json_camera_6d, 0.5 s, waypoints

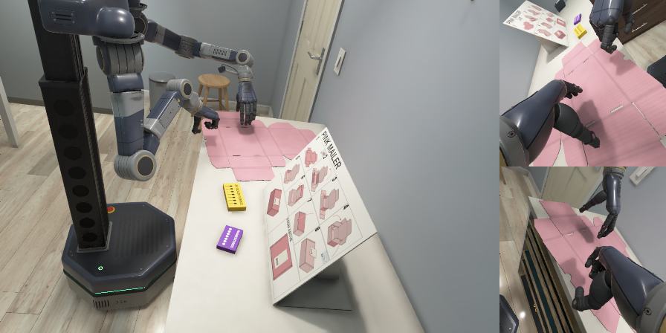R -174 -137 1233, -9 79 60, 78 -32 54, 28, tips 16 17 107, 16 77 107, 6 43 74, -10 40 66, -22 39 60. L -40 -222 1361, -15 80 58, -23 -60 76, 96, tips 15 12 123, 21 -106 124, 4 -106 125, -13 -107 122, -28 -104 102. Base. Camera 660, 15 -81 -56
{"right": {"position": [-0.174, -0.137, 1.233], "rotation": [-0.624, -0.516, 0.587, 0.776, -0.320, 0.543], "gripper": 0.028, "thumb": [0.016, 0.017, 0.107], "index": [0.016, 0.077, 0.107], "middle": [0.006, 0.043, 0.074], "ring": [-0.010, 0.040, 0.066], "little": [-0.022, 0.039, 0.060]}, "left": {"position": [-0.040, -0.222, 1.361], "rotation": [-0.961, 0.020, -0.277, -0.233, -0.604, 0.763], "gripper": 0.096, "thumb": [0.015, 0.012, 0.123], "index": [0.021, -0.106, 0.124], "middle": [0.004, -0.106, 0.125], "ring": [-0.013, -0.107, 0.122], "little": [-0.028, -0.104, 0.102]}, "base": [0.000, 0.000, 0.000]}

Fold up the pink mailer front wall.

{"right": {"position": [-0.172, -0.118, 1.248], "rotation": [-0.624, -0.516, 0.587, 0.776, -0.320, 0.544], "gripper": 0.028, "thumb": [0.016, 0.017, 0.106], "index": [0.016, 0.077, 0.107], "middle": [0.006, 0.044, 0.074], "ring": [-0.010, 0.040, 0.067], "little": [-0.021, 0.039, 0.060]}, "left": {"position": [-0.043, -0.199, 1.373], "rotation": [-0.960, 0.020, -0.278, -0.233, -0.604, 0.762], "gripper": 0.096, "thumb": [0.015, 0.012, 0.123], "index": [0.021, -0.106, 0.124], "middle": [0.004, -0.106, 0.125], "ring": [-0.013, -0.107, 0.122], "little": [-0.028, -0.104, 0.102]}, "base": [0.000, 0.000, 0.000]}
